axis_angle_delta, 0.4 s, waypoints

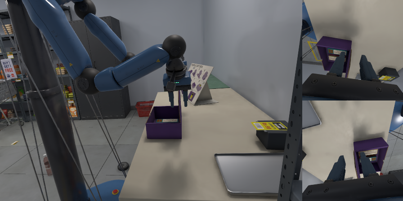R 532 -189 1011, 6 34 -94, -99 13 -2, 40. L 587 237 1012, -2 -34 -94, 99 -13 2, 40. Base. Camera 469 -842 1222, -7 96 -28, 99 4 -9

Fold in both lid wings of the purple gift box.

right position: 0.4 3.9 -2.8
left position: -0.4 -3.9 -2.9; rotation: 0.93 0.34 -0.11 0.5
base: 0.0 0.0 0.0
